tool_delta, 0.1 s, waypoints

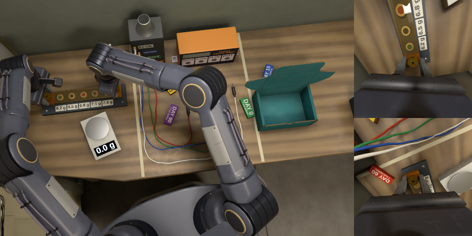R -205 1079 410, 0 100 0, -17 0 -98, 33. L -434 1078 382, 0 100 0, -18 0 -98, 35. Base. Camera 1965, 0 96 27, 100 0 0

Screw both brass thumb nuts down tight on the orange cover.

R501500500500500501488 L500500500500500500485 B500500500
